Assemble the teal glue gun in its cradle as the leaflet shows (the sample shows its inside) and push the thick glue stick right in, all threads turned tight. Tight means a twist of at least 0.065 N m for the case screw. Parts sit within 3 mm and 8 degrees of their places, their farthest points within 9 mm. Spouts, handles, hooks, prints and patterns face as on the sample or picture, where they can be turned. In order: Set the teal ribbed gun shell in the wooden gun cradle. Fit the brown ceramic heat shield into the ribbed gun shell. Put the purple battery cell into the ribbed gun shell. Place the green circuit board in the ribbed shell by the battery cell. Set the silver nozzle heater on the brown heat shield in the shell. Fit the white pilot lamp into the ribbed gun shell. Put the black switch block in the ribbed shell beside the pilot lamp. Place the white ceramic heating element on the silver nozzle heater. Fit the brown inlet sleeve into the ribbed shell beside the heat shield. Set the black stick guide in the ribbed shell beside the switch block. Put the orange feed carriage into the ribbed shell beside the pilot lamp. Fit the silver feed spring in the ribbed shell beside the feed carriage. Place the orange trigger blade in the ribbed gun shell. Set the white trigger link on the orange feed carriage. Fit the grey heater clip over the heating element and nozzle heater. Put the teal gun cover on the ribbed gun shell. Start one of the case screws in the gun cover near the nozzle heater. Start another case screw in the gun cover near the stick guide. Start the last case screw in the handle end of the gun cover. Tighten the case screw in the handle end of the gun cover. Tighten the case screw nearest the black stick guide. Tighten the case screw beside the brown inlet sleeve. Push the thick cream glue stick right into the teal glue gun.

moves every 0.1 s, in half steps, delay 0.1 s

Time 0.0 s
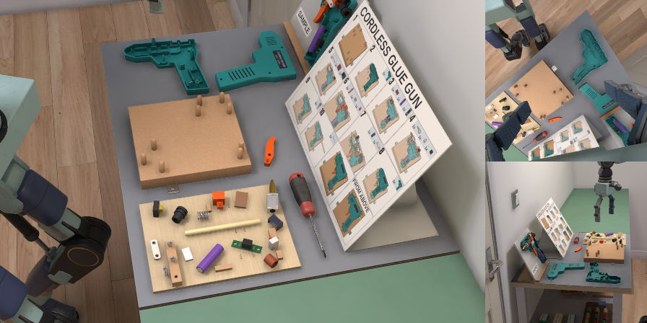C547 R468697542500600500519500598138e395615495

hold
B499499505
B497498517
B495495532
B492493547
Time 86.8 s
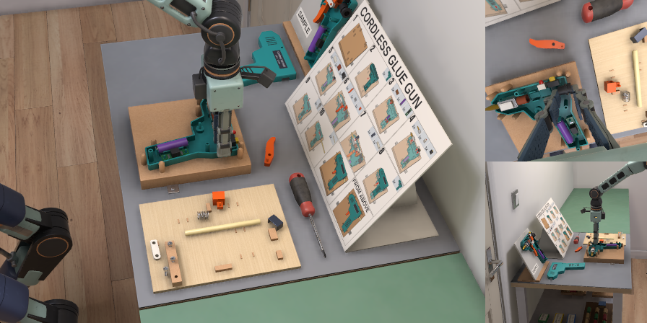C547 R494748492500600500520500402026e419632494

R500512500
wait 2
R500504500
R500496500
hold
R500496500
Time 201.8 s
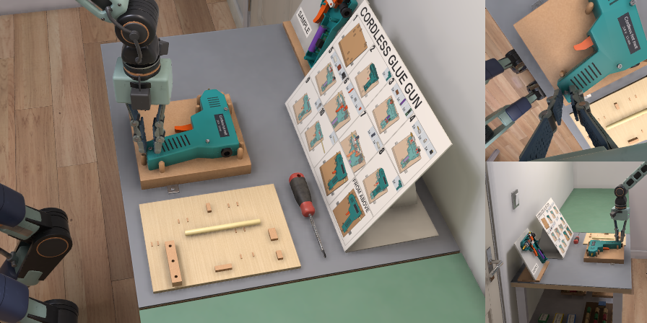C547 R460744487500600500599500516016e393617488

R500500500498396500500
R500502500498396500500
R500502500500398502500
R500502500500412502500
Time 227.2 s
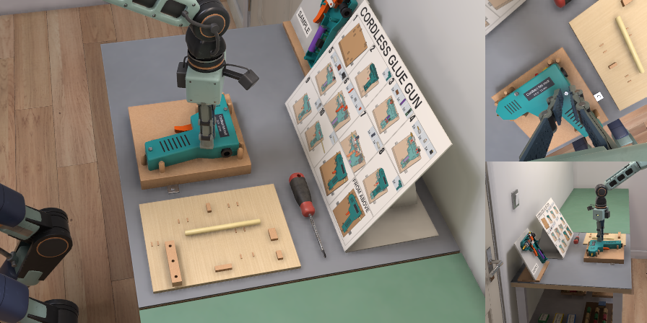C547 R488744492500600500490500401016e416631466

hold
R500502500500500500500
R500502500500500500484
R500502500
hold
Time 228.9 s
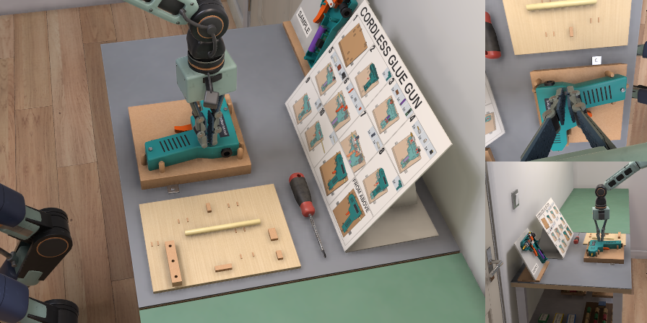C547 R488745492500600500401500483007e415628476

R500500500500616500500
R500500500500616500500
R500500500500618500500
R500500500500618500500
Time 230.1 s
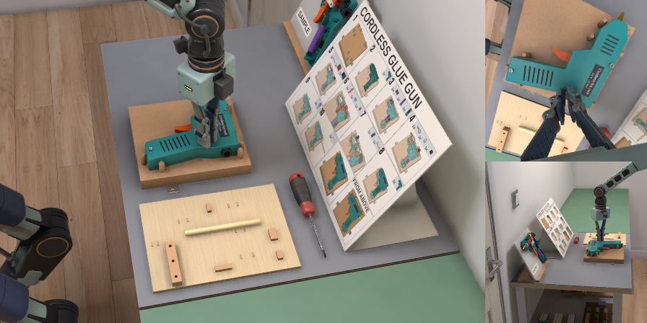C547 R487745492500600500579501561007e413628494

R500498498500616498500
R500498498500616498500
R500500498500616500500
R500500498500618500500
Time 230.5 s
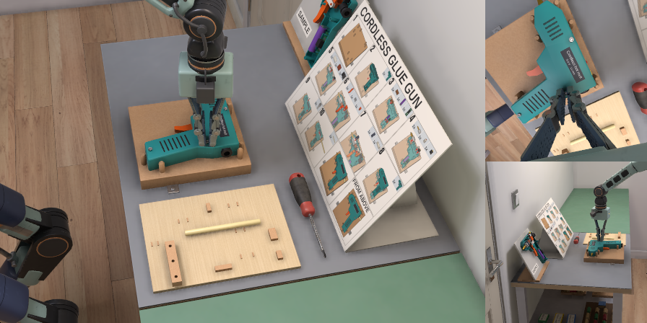C547 R487745492500600500598500478007e413629500

R500500498500618500500
R500498500500612500500
R500498500500598500500
R500498500500576500500
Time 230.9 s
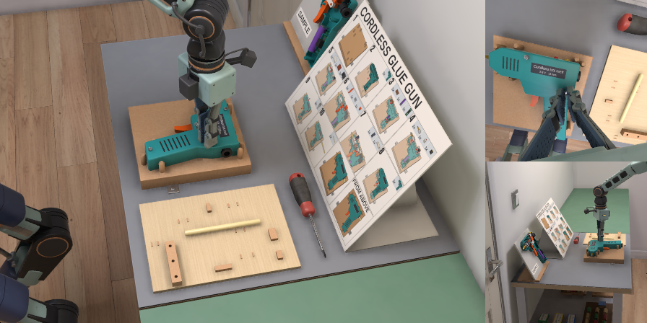C547 R488745492500600500550500413007e413630506

R500500498500542500500
hold
R500498498500502500500
hold
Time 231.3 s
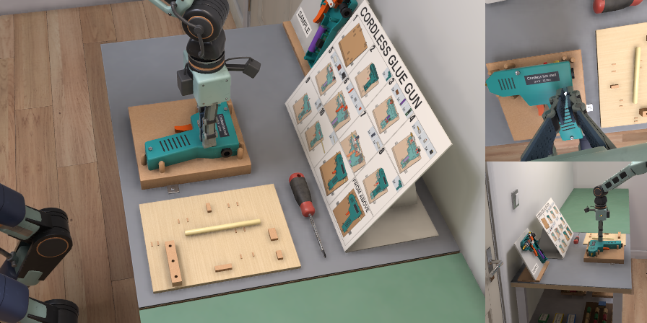C547 R488745492500600500533500406007e413631508

R500498500500500500510
hold
hold
hold
R500500500500496500500
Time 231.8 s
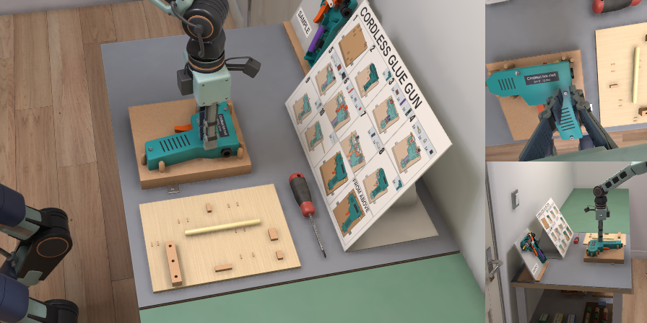C547 R488744492500600500533500406017e413631508

R500500500500476500500
R500498500500450500500
R500498500498426500500
R500498500500408500500
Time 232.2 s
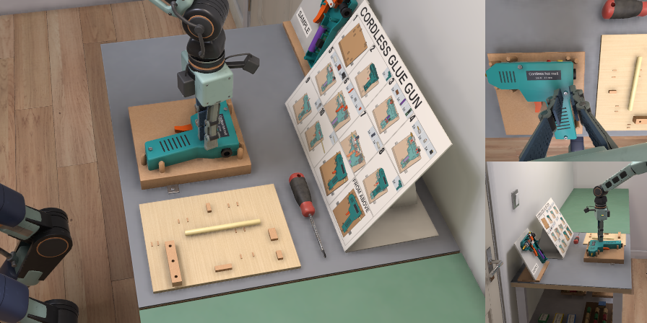C547 R488744492500600500556500417017e413630505

R500500500500400500500
R500500500500400500500
R498500501500402500500
R500500500500400500500
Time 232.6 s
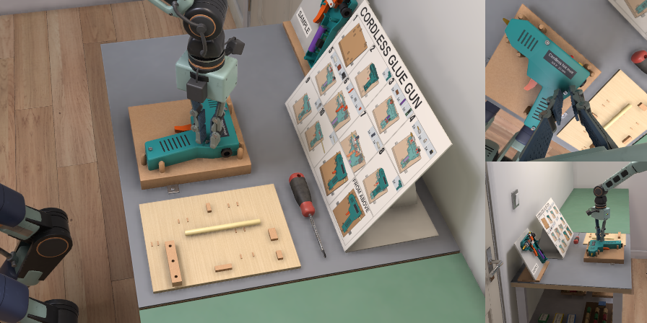C547 R488744492500600500597500478017e413628499

R500500498500398500500
R500500500500402500500
R500502500500418500500
R500502500500436500500
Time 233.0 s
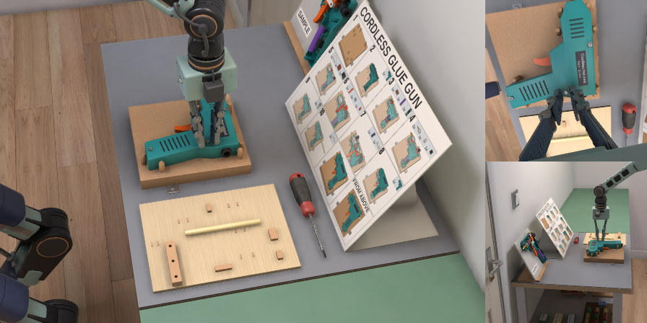C547 R488744492500600500587500549017e413627494

R500502500500464500500
R500500500
hold
hold
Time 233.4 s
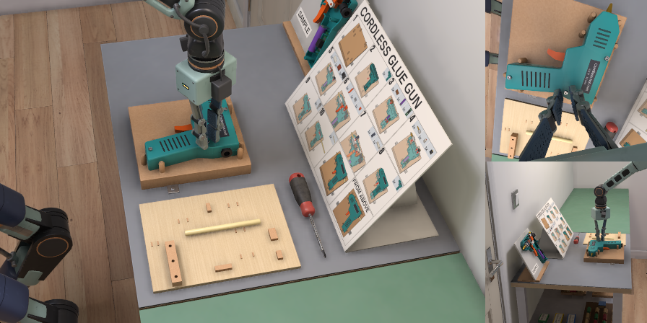C547 R488744492500600500574500568017e413627493

R500502500
R500502500500500502483
R500502500
hold
hold
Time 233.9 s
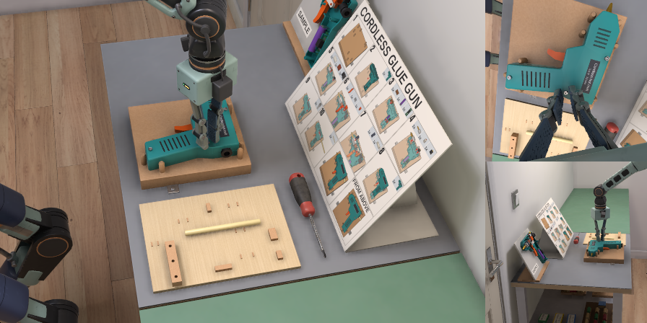C547 R488745492499600500574501567008e414628493

hold
hold
R500500500500504500500
R500500500500526500500
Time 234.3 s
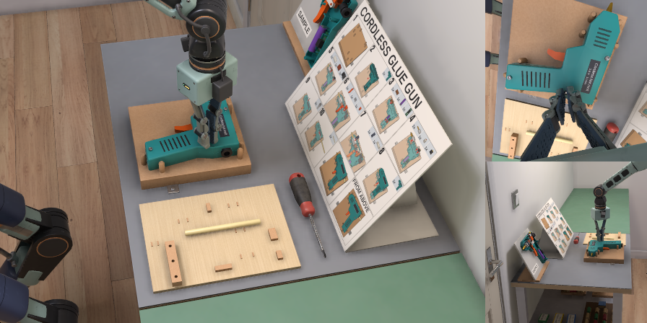C547 R488745492499600500574501567007e414628494

R500500500500552498500
R500500500500576498500
R500500500500592500500
R500500500500600500500
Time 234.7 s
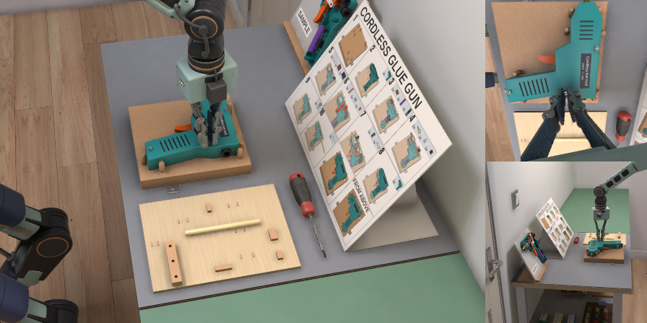C547 R488745492500600500596500529007e413628497

R500500500500602500500
R500500500500602500500
R500500500500600500500
R502500500500602500500
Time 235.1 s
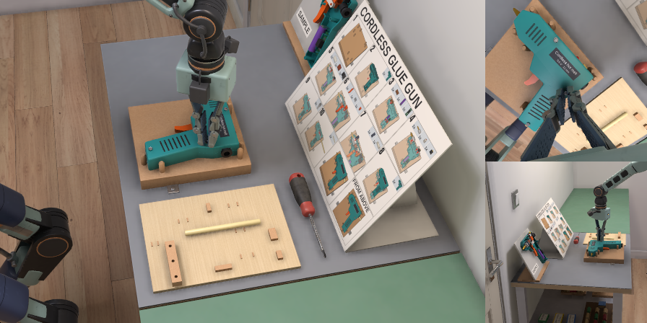C547 R487745492500600500590500455007e413629502

R502500500500598500500
R502500499498584500500
R500500498498566500500
R500500498500538500500
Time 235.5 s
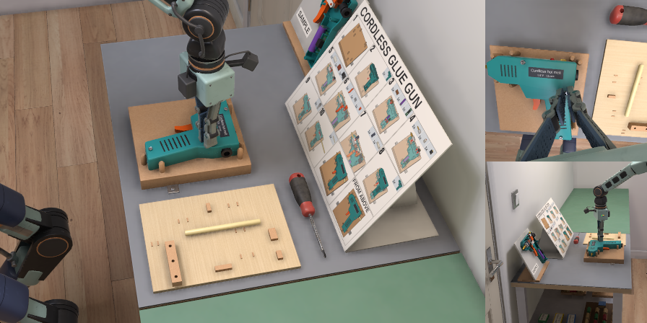C547 R488745492500600500543500410007e413631508

hold
hold
R500500498500500500510
R500500498500500500509
